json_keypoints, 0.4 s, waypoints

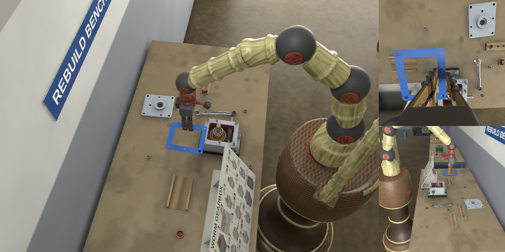R 584 193 218, 1 1 -100, 38 -93 -1, 21. Base. Camera 112 830 1465, 32 -43 -85, -84 -55 -4
{"arm": {"points": [583.5, 191.9, 338.1, 576.8, 211.8, 218.3, 592.2, 174.2, 218.0]}, "base": [0.0, 0.0, 0.000]}

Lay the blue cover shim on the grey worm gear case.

{"arm": {"points": [520.1, 89.1, 372.2, 516.5, 98.6, 252.2, 524.2, 79.8, 252.2]}}
